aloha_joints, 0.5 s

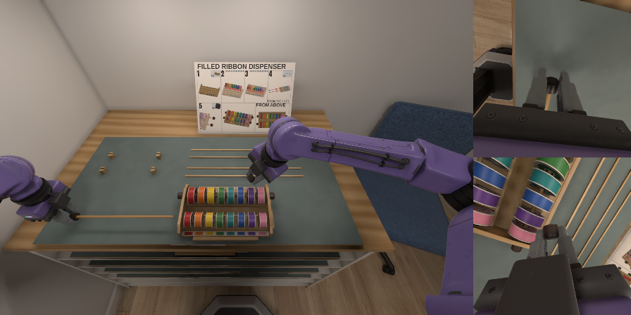R joints 97 43 86 115 -67 -82 -34, 473 -53 118, 19 29 -94, 73 59 33, 21. L joints 76 102 97 115 -60 -99 -46, 371 490 58, 1 0 -100, 100 0 1, 21. Torso joints 700. Base. Camera 128 0 593, 66 0 -75, 0 -100 0
[1.334, 1.785, 1.693, 2.009, -1.043, -1.731, -0.811, 0.22, 1.692, 0.747, 1.497, 2.004, -1.178, -1.424, -0.588, 0.22, 0.700, 0.000, 0.000, 0.000]

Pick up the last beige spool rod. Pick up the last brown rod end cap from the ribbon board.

[1.320, 1.789, 1.685, 2.033, -1.056, -1.716, -0.796, 0.00, 1.606, 1.211, 1.520, 2.234, -0.909, -1.213, -0.563, 0.00, 0.700, 0.000, 0.000, 0.000]
